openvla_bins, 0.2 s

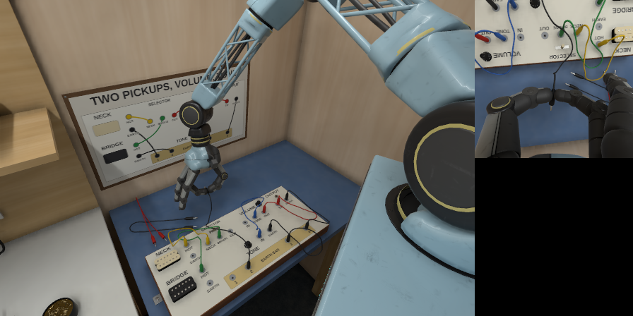R -103 119 866, 8 93 36, -89 23 -40, 2, tips 0 -15 157, 30 99 174, 0 10 160, -30 98 174. Base. Camera 724, 2 -81 -59

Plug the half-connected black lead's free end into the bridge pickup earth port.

133 125 93 109 120 111 0 128 128 127 128 127 128 128 127 126 128 127 128 128 128 128
